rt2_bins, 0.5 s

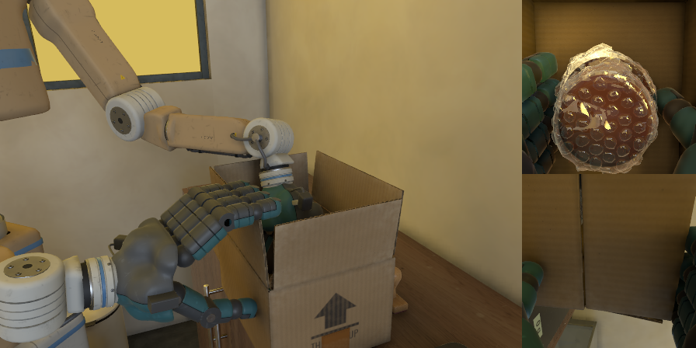R 613 36 186, 57 81 -12, 7 9 99, 146, tips 0 -88 180, 43 84 184, 14 84 184, -14 84 184, -43 84 184. L 636 175 59, 28 -25 -92, -68 -74 -1, 99, tips 0 62 180, 43 -63 183, 14 -63 183, -14 -63 183, -43 -63 183. Camera 866 -414 472, -42 85 -31, 90 43 -4

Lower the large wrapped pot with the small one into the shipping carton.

0 128 128 128 128 128 128 23 128 128 128 128 128 128 128 128 128 128 128 128 128 128 128 128 128 138 128 128 128 81 128 154 129 128 114 128 128 114 128 128 114 128 128 115 128
